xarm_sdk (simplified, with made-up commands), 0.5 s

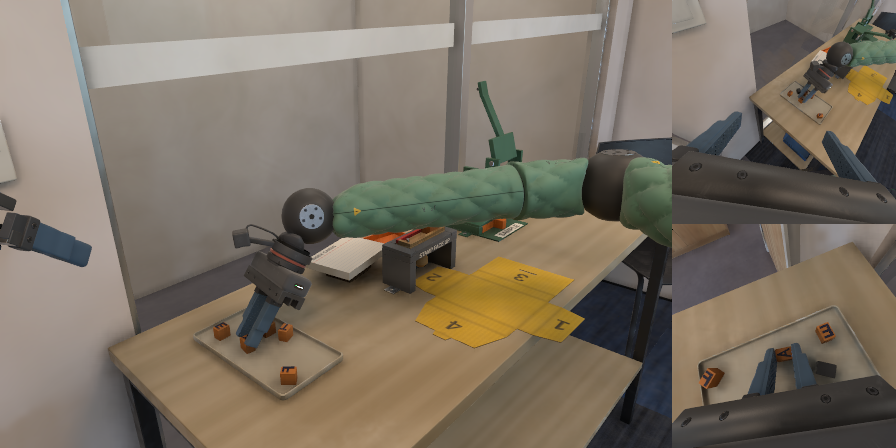R 762 118 30, -7 60 -80, 99 11 0, 21. L 614 365 300, 59 -50 -63, -67 -74 -4, 110. Camera 99 313 478, 82 -44 -37, -49 -87 -4
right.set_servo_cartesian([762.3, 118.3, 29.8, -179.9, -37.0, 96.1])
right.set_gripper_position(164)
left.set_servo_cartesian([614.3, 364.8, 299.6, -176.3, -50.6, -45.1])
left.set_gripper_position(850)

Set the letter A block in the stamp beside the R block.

right.set_servo_cartesian([762.8, 114.9, 61.6, -179.7, -37.4, 95.0])
right.set_gripper_position(0)
left.set_servo_cartesian([614.5, 364.8, 299.6, -176.2, -50.6, -45.2])
